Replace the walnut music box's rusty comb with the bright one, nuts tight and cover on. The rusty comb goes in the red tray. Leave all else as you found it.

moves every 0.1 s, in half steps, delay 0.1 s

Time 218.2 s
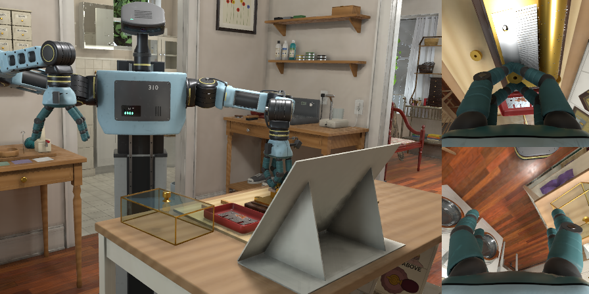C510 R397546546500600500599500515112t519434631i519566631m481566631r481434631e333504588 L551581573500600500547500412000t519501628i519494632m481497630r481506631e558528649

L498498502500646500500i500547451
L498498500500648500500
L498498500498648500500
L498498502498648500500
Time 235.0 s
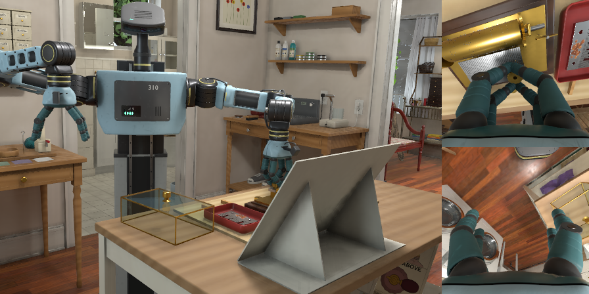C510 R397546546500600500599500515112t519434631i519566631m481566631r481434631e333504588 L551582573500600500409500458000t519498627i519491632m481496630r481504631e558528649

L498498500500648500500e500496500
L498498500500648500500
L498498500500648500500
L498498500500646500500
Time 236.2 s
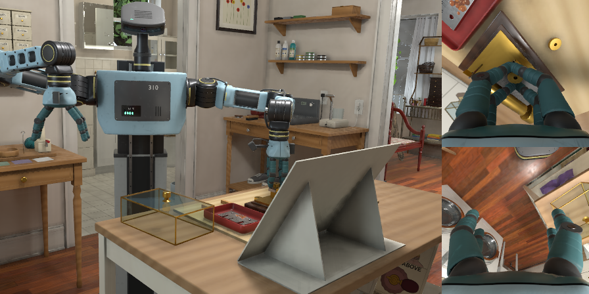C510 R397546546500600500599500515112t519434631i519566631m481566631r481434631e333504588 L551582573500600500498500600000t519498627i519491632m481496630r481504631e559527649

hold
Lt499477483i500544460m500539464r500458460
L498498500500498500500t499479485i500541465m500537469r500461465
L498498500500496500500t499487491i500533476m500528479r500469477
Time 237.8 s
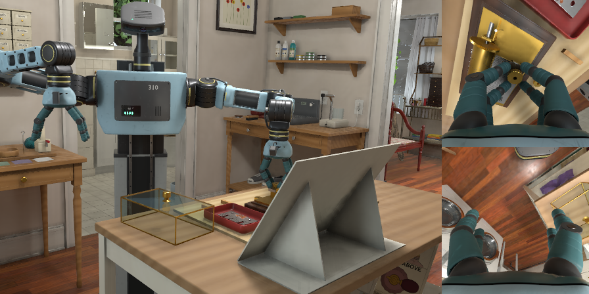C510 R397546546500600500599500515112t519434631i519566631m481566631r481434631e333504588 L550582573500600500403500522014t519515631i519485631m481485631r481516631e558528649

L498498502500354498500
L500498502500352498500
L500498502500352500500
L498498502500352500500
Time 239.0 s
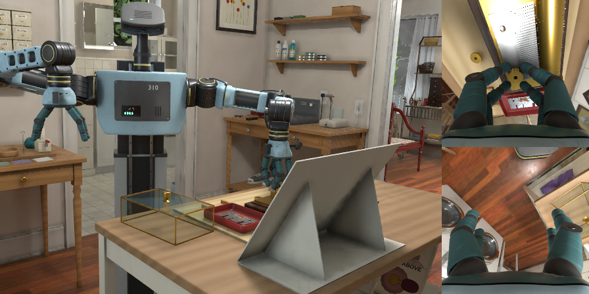C510 R397546546500600500599500515112t519434631i519566631m481566631r481434631e333504588 L551582573500600500567500426014t519515631i519485631m481485631r481516631e558528650

L498498500500352500500
L498500502500354500500e499498496
L498500502500354500500
L500498502500354500500
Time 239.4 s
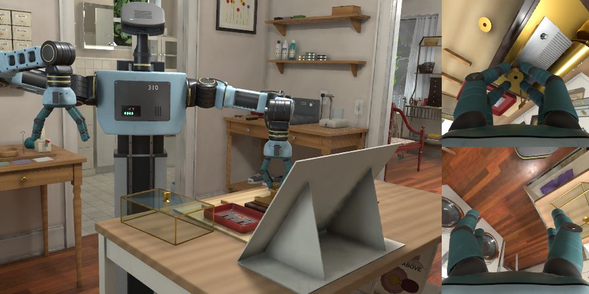C510 R397546546500600500599500515112t519434631i519566631m481566631r481434631e333504588 L550582573500600500599500489014t519515631i519485631m481485631r481516631e558529649

L500498502500354502500
L500498502498354502500
L498500502498360500500
L498500502500398500500
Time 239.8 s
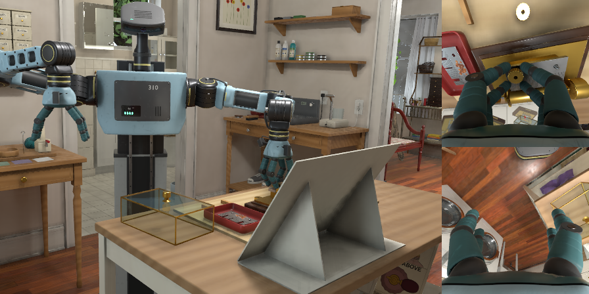C510 R397546546500600500599500515112t519434631i519566631m481566631r481434631e333504588 L551582573500600500577500564014t519515631i519485631m481485631r481516631e558529649

L498498502500442500500
hold
hold
hold
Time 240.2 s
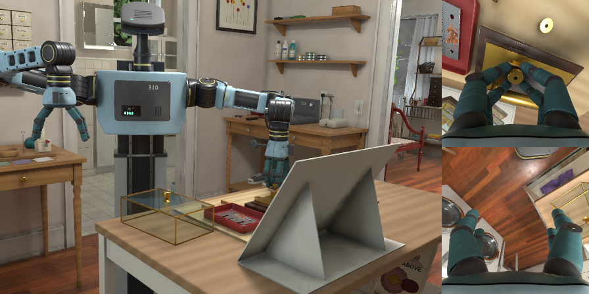C510 R397546546500600500599500515112t519434631i519566631m481566631r481434631e333504588 L551582573500600500542500591014t519515631i519485631m481485631r481516631e558529649

hold
Lt500495500i500505500m500505500r500495500
hold
Lt500495500i500505500m500505500
Lt500495500i500505500m500505500r500495500
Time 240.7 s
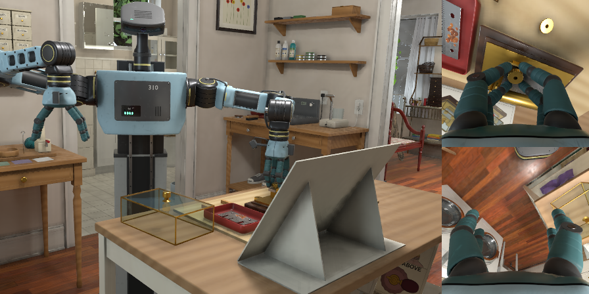C510 R397546546500600500599500515112t519434631i519566631m481566631r481434631e333504588 L551582573500600500541500591007t519512631i519488631m481488631r481513631e558529650

Lt500495500i500505500m500505500r500495500
Lt500495500i500505500m500505500
Li500504500m500504500r500495500
L498498502500502500500t500490495i500515493m500515493r500486493
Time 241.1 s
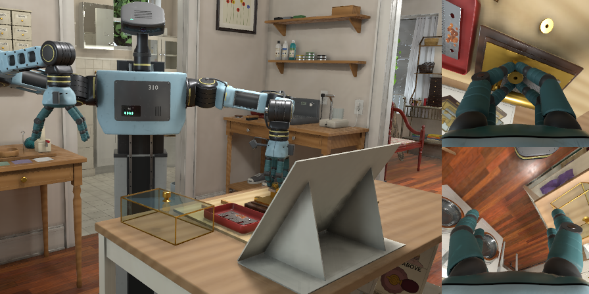C510 R397546546500600500599500515112t519434631i519566631m481566631r481434631e333504588 L551582573500600500541500591000t519506632i519493632m481493632r481507631e558529650

L498498502500510500500t500480489i500529482m500529482r500472483
L498498502500520500500i500527483m500527483r500474484
L498498500500546500500t500479487i500532478m500531478r500469479
L498498500500582500500t500478485i500533474m500532475r500468475
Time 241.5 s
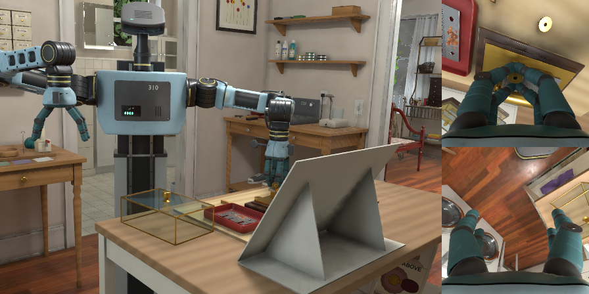C510 R397546546500600500599500515112t519434631i519566631m481566631r481434631e333504588 L551582573500600500550500586000t519503630i519495631m481497630r481505630e558529650

L498498502500614500500t500477484i500536471m500534472r500465472
L498498502500632500500t499475482i500538468m500536469r500463469
L498498502500640500500t499472479i500542462m500539463r500459463e500496500
L498500502500642498500t499470476i500544456m500542457r500457457
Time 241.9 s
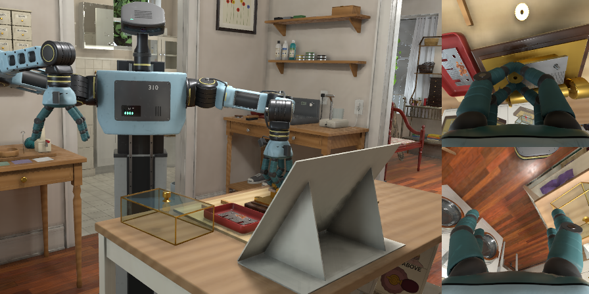C510 R397546546500600500599500515112t519434631i519566631m481566631r481434631e333504588 L551582573500600500593500537000t519502630i519494631m481497630r481505631e558529649

L498498500500642498500t500468474i500546452m500543454r500455454
L498498500500642498500
L498498500500642500500
L498500502500644500500
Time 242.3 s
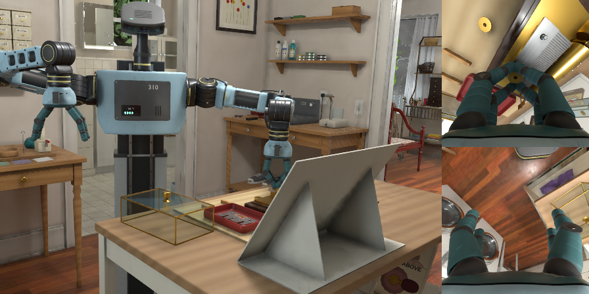C510 R397546547500600500599500515112t519434631i519566631m481566631r481434631e333504588 L551582573500600500595500470000t519502630i519494632m481497630r481506631e558528649

L498500502500644500500r500455453
L498500502500642500500
L498498502500642500500
L498498502500642500500e500496498
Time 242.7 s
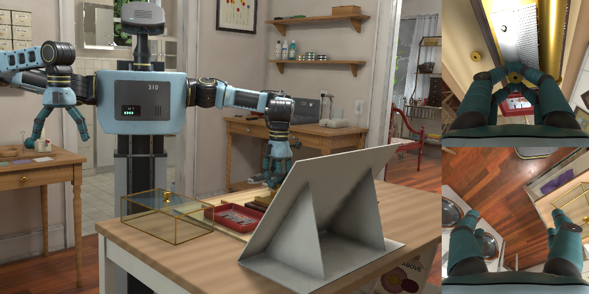C510 R397546546500600500599500515112t519434631i519566631m481566631r481434631e333504588 L551582573500600500546500411000t519502630i519494632m481497630r481506631e558528649

L498498502498642500500
L498498502498642500500
L498500502500642500500
L498498502500644498500
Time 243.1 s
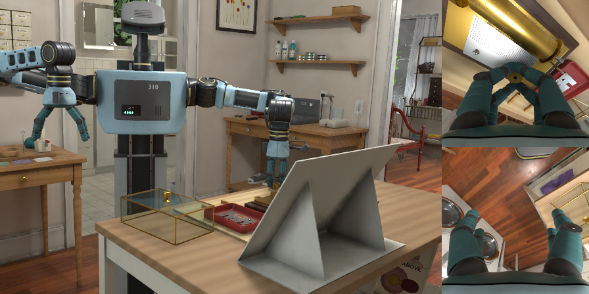C510 R397546546500600500599500515112t519434631i519566631m481566631r481434631e333504588 L551582573500600500460500408000t519502630i519494632m481497630r481506631e558528649

L498498500500644498500
L498498502500642500500
L498498502500642500500
L498500502500642500500
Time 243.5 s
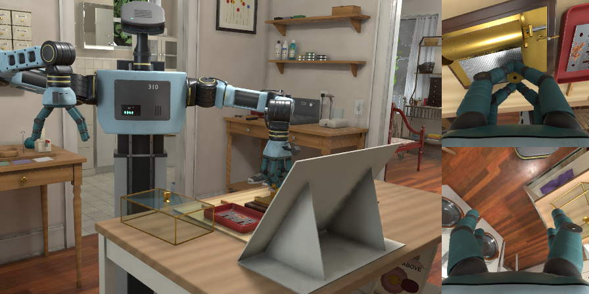C510 R397546546500600500599500515112t519434631i519566631m481566631r481434631e333504588 L551582573500600500407500464000t519502630i519494632m481497630r481506631e558528649

L498498502500642500500e501492496
L498498502500642500500
L500498500500642500500
L500498500500644500500
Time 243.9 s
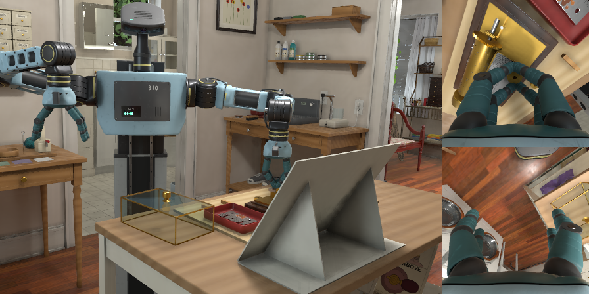C510 R397546546500600500599500515112t519434631i519566631m481566631r481434631e333504588 L550582573500600500409500540000t519502630i519494632m481497630r481506631e559527649

L500498500500644500500
L498498500500644500500
L498498500500618500500t499473477r500456454
L498500502500576500500i500546451
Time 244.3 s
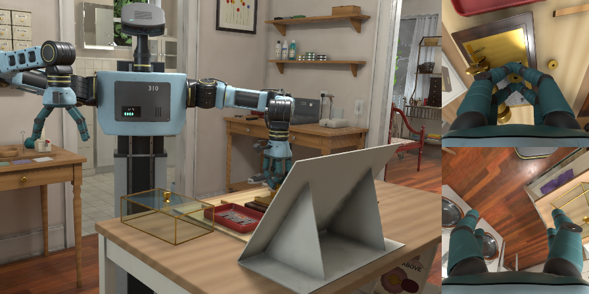C510 R397546546500600500599500515112t519434631i519566631m481566631r481434631e333504587 L551582573500600500463500593000t519499627i519494632m481499630r481505631e559527649

hold
L498500502500514500500t499476483i500543460m500538464r500459462
Lt499478485i500542463m500536467r500460465
Lt499476481i500545456m500539461r500457458
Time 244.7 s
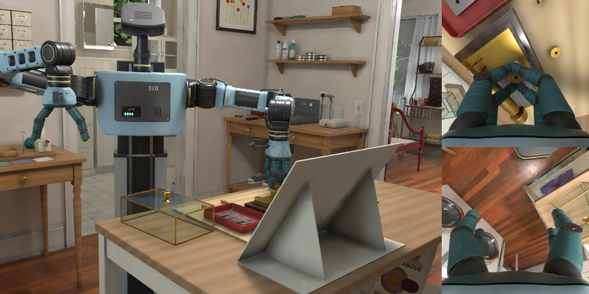C510 R397546546500600500599500515112t519434631i519566631m481566631r481434631e333504587 L551582573500600500478500598000t520499627i519493632m481499630r481506631e559527650

Lt499473478i500548450m500542455r500454452
L496498501500504500500r500454452
L498498500500520500500
L498498500500538500500i500548449
L498498500500536500500
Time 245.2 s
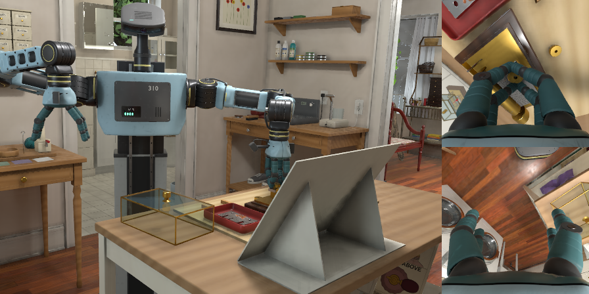C510 R397546546500600500599500515112t519434631i519566631m481566631r481434631e333504587 L551582573500600500486500599000t520499627i519492633m481499630r481507632e559527649

L496498503500524500500t499475480i500547453m500540459r500455456
Lt499474480i500547452m500540458r500455455
Lt499478484i500544461m500537466r500458463
Lm500537467r500459464
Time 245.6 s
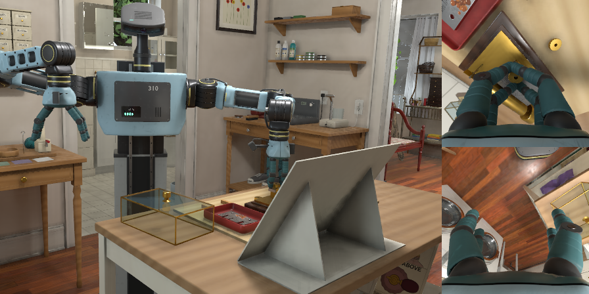C510 R397546546500600500599500515112t519434631i519566631m481566631r481434631e333504588 L551582573500600500497500600000t520499627i519492633m481498630r481507632e559527649

Lt499475481i500546455m500540461r500456458
L498494502t499479484i500543461m500536466r500459463
L498486502t499494495i500526481m500519485r500476483
L498476502t499513503i500500496m500493499r500502497
L496468503t499520504i500489498m500482502r500514500
L497464505500490500500i500489500
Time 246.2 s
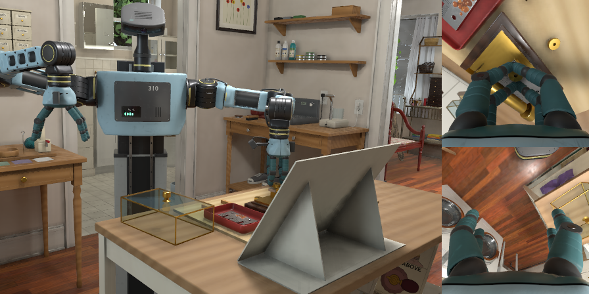C510 R397546546500600500599500515112t519434631i519566631m481566631r481434631e333504588 L550579573500600500497500600003t519509629i519490630m481493629r481509630e559527649

L497464505500472500500
L495468509500442500500
L494478513500412500500
L491488518500388500500
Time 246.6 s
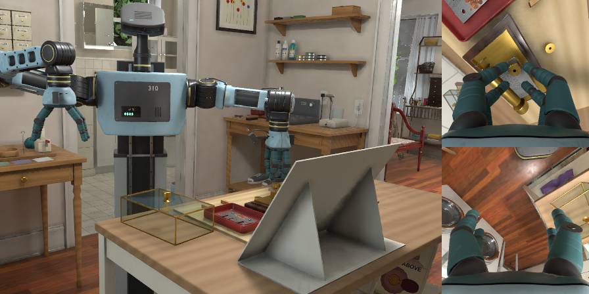C510 R397546546500600500599500515112t519434631i519566631m481566631r481434631e333504588 L550575574500600500479500598021t519519631i519481631m481482631r481519631e559526650

L489494520500376500500
L489498520500370500500
L489500520500368500500e502494514
L489502520500368500500e502494514
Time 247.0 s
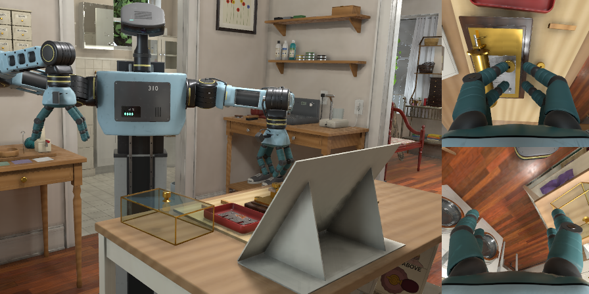C510 R397546546500600500599500515112t519434631i519566631m481566631r481434631e333504588 L548574577500600500417500555022t519519631i519481631m481481631r481519631e559525653

L489504520500368500500e502494514
L489504520500368500500e502498514
L489502520500368500500e502498514
L489502520498368502500
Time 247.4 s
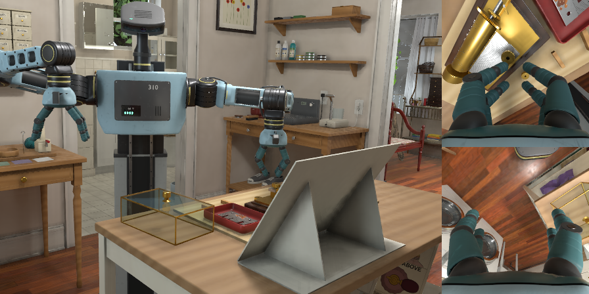C510 R397546546500600500599500515112t519434631i519566631m481566631r481434631e333504588 L547574579501600500400501495022t519519631i519481631m481481631r481519631e560525655

L487502518498370502500
L489502520500368500500
L489502520500368500500
L489502520500368500500
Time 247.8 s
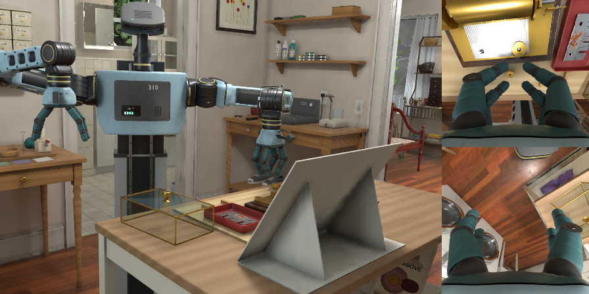C510 R397546546500600500599500515112t519434631i519566631m481566631r481434631e333504588 L545575582500600500429500430022t519519631i519481631m481481631r481519631e560524657

L489504520500368500500
L489502518500368502500
L489502518500370502500
L489502518500370502500
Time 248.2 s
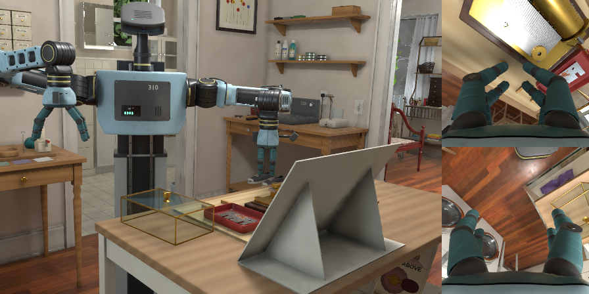C510 R397546546500600500599500515112t519434631i519566631m481566631r481434631e333504588 L544575585500600499494499400022t519519631i519481631m481481631r481519631e560524660

L489504520500368500500
L489502520500368500500
L489502520500368500500
L489502520500368502500
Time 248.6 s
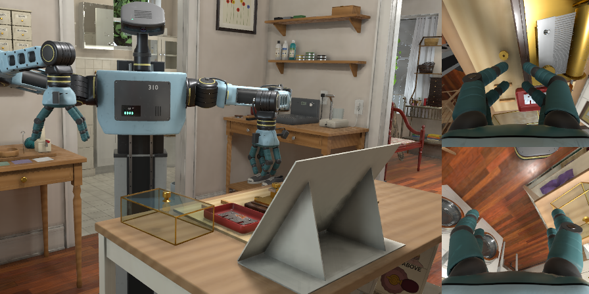C510 R397546546500600500599500515112t519434631i519566631m481566631r481434631e333504587 L542576588500600499562499422022t519519631i519481631m481481631r481519631e560524662

L489502520500368502500
L489504520500368502500
L489504520500368500500
L489512520500370500500
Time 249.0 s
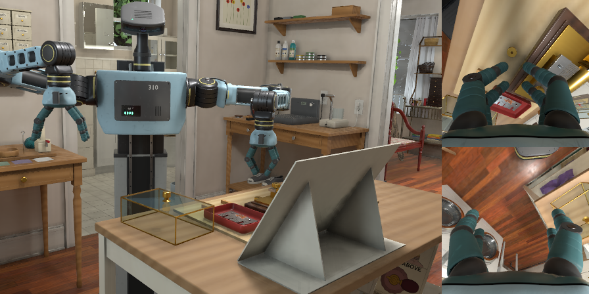C510 R397546546500600500599500515112t519434631i519566631m481566631r481434631e333504587 L540577591500600499600500492022t519519631i519481631m481481631r481519631e560523665

L489524518500370500500
L491548518500382502500
L492574515500402502500
L494582511500432502500
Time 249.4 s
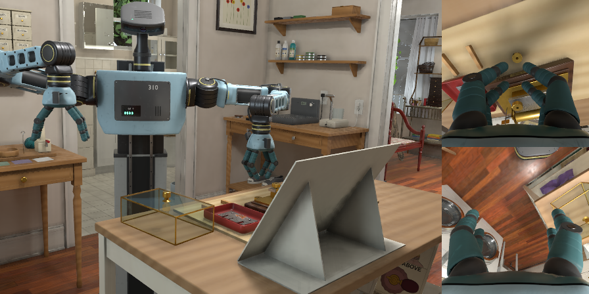C510 R397546546500600500599500515112t519434631i519566631m481566631r481434631e333504587 L539583594500600500583500556022t519519631i519481631m481481631r481519631e560523667

L495572507500462500500
L497548505
L498526502
hold
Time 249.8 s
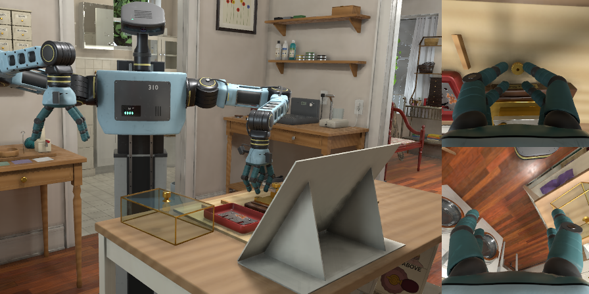C510 R397546546500600500599500515112t519434631i519566631m481566631r481434631e333504587 L539593594500600500573500569022t519519631i519481631m481481631r481519631e560525667

hold
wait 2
L501504504t500497499i500506498m500505499r500495499
L503512506t500486494i500523490m500522491r500478491
L503524508t500494498i500510497m500509497r500490497
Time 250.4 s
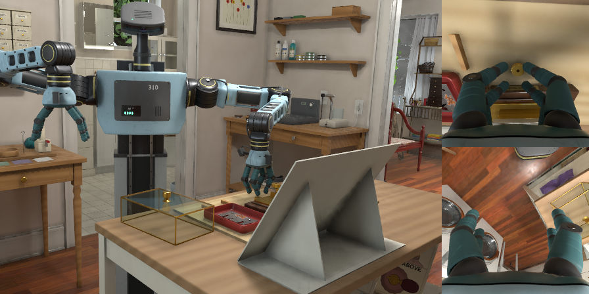C510 R397546546500600500599500515112t519434631i519566631m481566631r481434631e333504587 L539594594500600500573500569020t519519631i519482631m481482631r481519631e560525666

L503530508498500502500t500485494i500523489m500522489r500477489
L503530506t500507504i500488505m500490504r500510504
L501526504i500487505
L500516502t500507503m500490504
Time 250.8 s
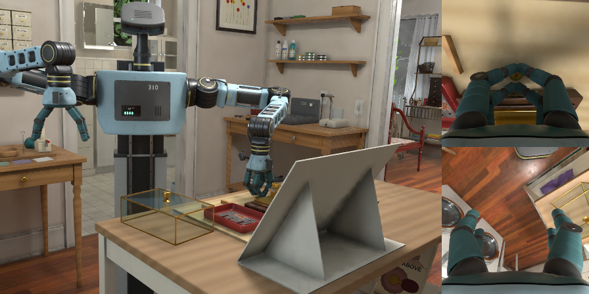C510 R397546546500600500599500515112t519434631i519566631m481566631r481434631e333504587 L539599595499600500573501568002t519512629i519493628m481491628r481509628e560525667

hold
Lr500502501
hold
hold
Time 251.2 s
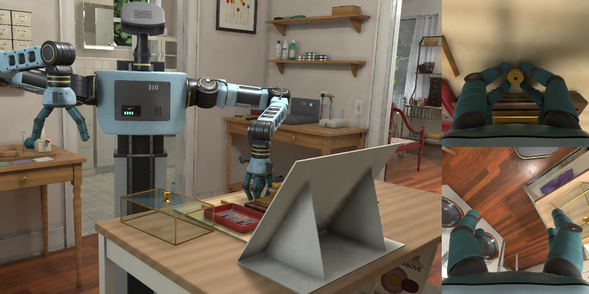C510 R397546546500600500599500515112t519434631i519566631m481566631r481434631e333504587 L539600595499600499573501568016t519516631i519484631m481484631r481517631e560526667

Lt500495500i500504500m500505500r500495500
hold
Lt500495500i500505500m500505500r500495500
Lt500495500i500505500m500505500r500495500
Lt500495500i500504500m500505500r500495500
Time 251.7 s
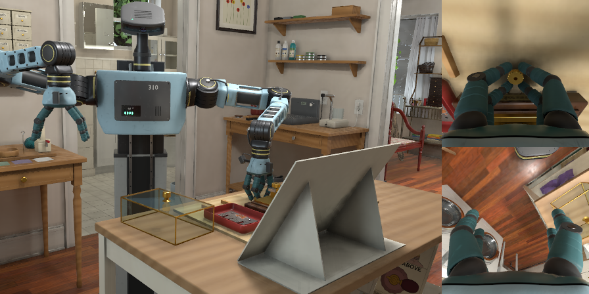C510 R397546546500600500599500515112t519434631i519566631m481566631r481434631e333504587 L539600595499600499573501568007t519511631i519488631m481489631r481512631e560526667

Lt500495500i500505500m500505500r500495500
Lt500496500i500505500m500505500r500495500
Lt500497500i500505500r500496500
Lt500496499i500505498m500506498r500494498
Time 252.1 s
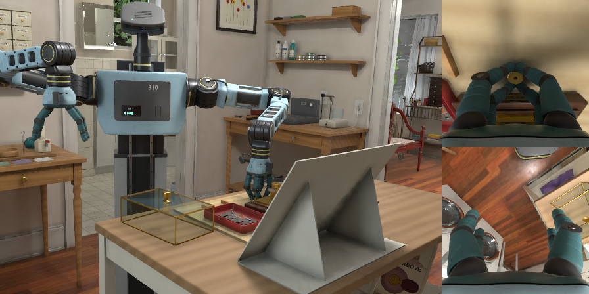C510 R397546546500600500599500515112t519434631i519566631m481566631r481434631e333504587 L539600595499600499573501568000t519506632i519492631m481493632r481507632e560526667

Lt500495498i500506497m500507497r500493497
L498494502m500506497
L498484502m500506497
L500466502
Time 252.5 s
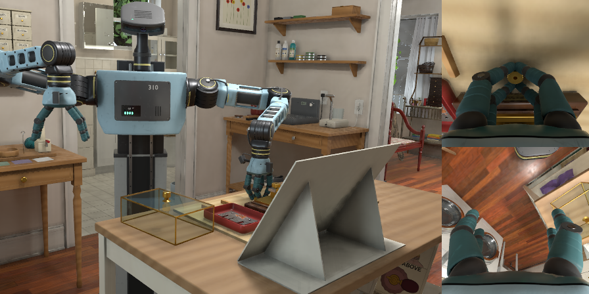C510 R397546546500600500599500515112t519434631i519566631m481566631r481434631e333504587 L539600595499600499573501568000t519505631i519493631m481494631r481506632e560526667

L502448500500498500500
L514428496500492498500
L529410489500484500500
L553406480500474500500
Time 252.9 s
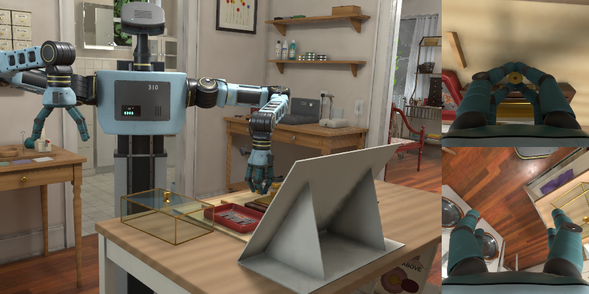C510 R397546546500600500599500515112t519434631i519566631m481566631r481434631e333504587 L541590594500600499570501571000t519505631i519493631m481494631r481506631e560523668

L576414470502462500500
L594434465502454500500
L595454463502452500500
L584470469500458498500t500495498i500507497m500507497r500493497
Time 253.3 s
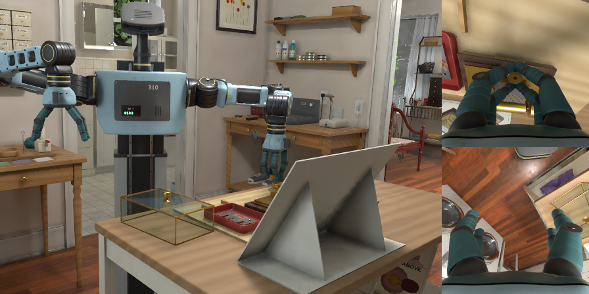C510 R397546546500600500599500515112t519434631i519566631m481566631r481434631e333504587 L553579590499600500556500583000t519505631i519493631m481494631r481506631e560523667

L563482476500468498500
L540488486500480498500
hold
L508498499
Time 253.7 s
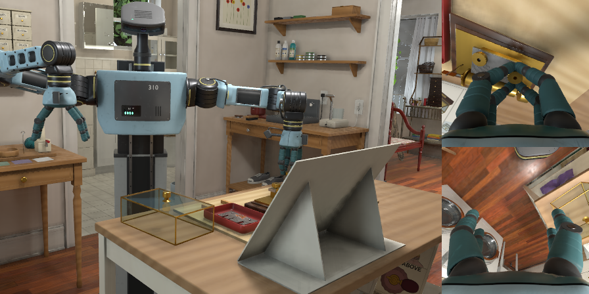C510 R397546546500600500599500515112t519434631i519566631m481566631r481434631e333504588 L563576586499600500540500592000t519505631i519493631m481494631r481506631e560524662

L502498502500498498500
hold
hold
L498508502
L498516502
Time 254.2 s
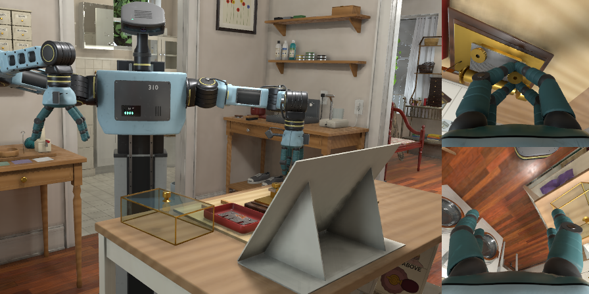C510 R397546546500600500599500515112t519434631i519566631m481566631r481434631e333504588 L564576586500600500539500592000t519505631i519493631m481494631r481506631e560524662

L498522502
L498522502
L498518502
L498514502
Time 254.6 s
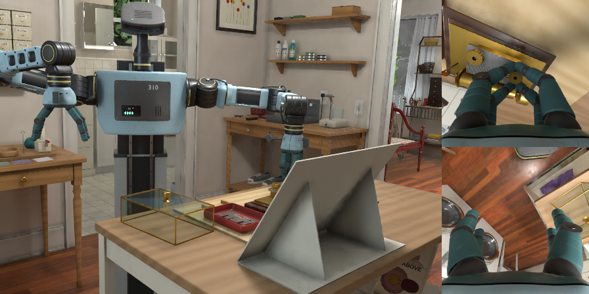C510 R397546546500600500599500515112t519434631i519566631m481566631r481434631e333504588 L564579586500600500539500592000t519505631i519493631m481494631r481506631e560525662

L498512500
L498510500
Lt500496498i500506497r500494497
L498504502
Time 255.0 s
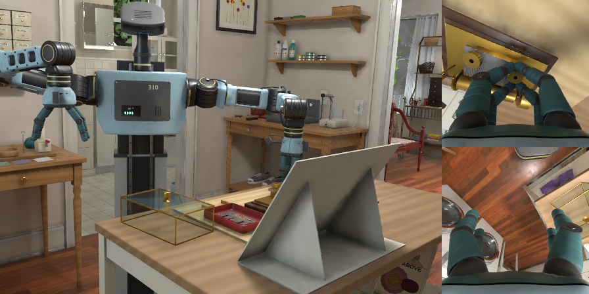C510 R397546546500600500599500515112t519434631i519566631m481566631r481434631e333504588 L563581586500600500539500592000t519505631i519493631m481494631r481506631e560525662

Li500506498m500506498
hold
hold
hold
L500498502498516500500t500492496i500512494m500512494r500488494
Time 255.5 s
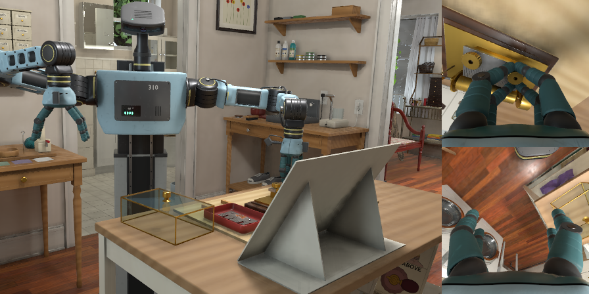C510 R397546546500600500599500515112t519434631i519566631m481566631r481434631e333504587 L563582586500600500539500592000t519505631i519493631m481494632r481506631e560525662

L500498500498536500500t500486493i500521489m500521488r500479489
L500498500500572500500t500482490i500527483m500527483r500473483
L500498500500604498500t500483490i500527482m500529481r500471481
L500498502500628498500t499479487i500532477m500533476r500466476
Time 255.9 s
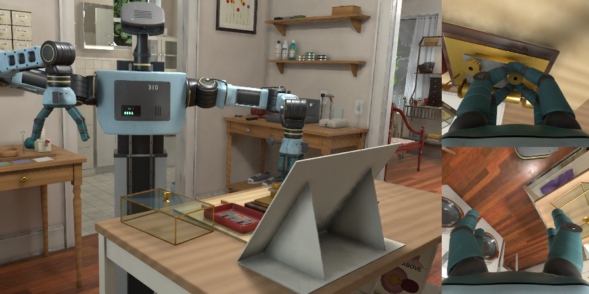C510 R397546546500600500599500515112t519434631i519566631m481566631r481434631e333504587 L563582586500600500560500580000t519502630i519495631m481496631r481506631e560525662

L500498502500638498500t499476483i500536471m500536470r500463470
L500498502500642500500t499473480i500540465m500540464r500459464
L500498500500644500500t499471477i500543459m500542459r500457459
L498498500500644500500t500469474i500546453m500544453r500455453
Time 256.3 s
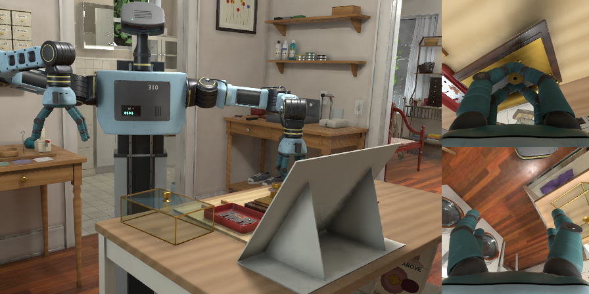C510 R397546546500600500599500515112t519434631i519566631m481566631r481434631e333504587 L563582586500600500598500518000t519502630i519494631m481496631r481505631e560525663

L498498500500644498500
L498498500500644498500
L498498502500644498500t499469475
L498498502500644500500i500546452
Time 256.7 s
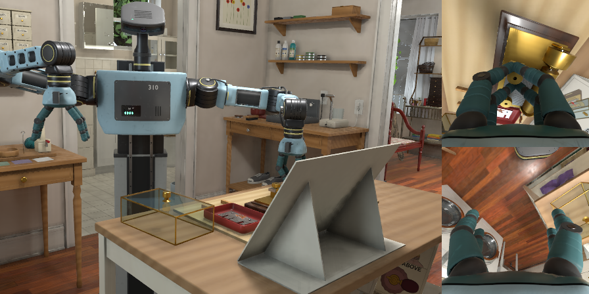C510 R397546546500600500599500515112t519434631i519566631m481566631r481434631e333504587 L563582586500600500581500442000t519502629i519493631m481496631r481505631e560526662

L500498502500644500500e502494498
L500498502500644500500
L500498502500644498500
L498498502500644498500
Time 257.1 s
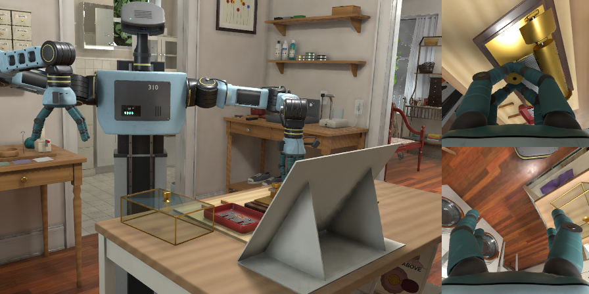C510 R397546546500600500599500515112t519434631i519566631m481566631r481434631e333504588 L563582586500600500505500400000t519502629i519493631m481496631r481505631e560525662

L498498502500644498500
L500498502500644500500
L500498502500644500500
L500498502500644500500
